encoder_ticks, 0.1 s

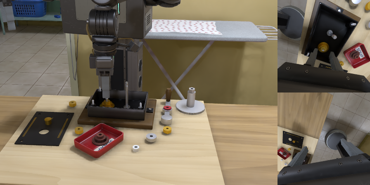R joints 144 23 -126 114 -59 40 -136, 457 -192 1138, 1 1 -100, -73 -68 -1, 110. L joints 113 19 -117 103 -67 17 -81, 521 156 968, 0 -1 -100, 96 29 0, 40. Torso joints 710. Base. Camera 1326 458 1390, -87 -22 -45, -25 97 1
3691,2308,613,3350,1379,2502,497,110,3339,2267,718,3219,1291,2247,1124,40,710,0,0,2048

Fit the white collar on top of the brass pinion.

3689,2308,612,3350,1379,2500,497,110,3363,2272,693,3178,1295,2282,1075,26,711,0,0,2048
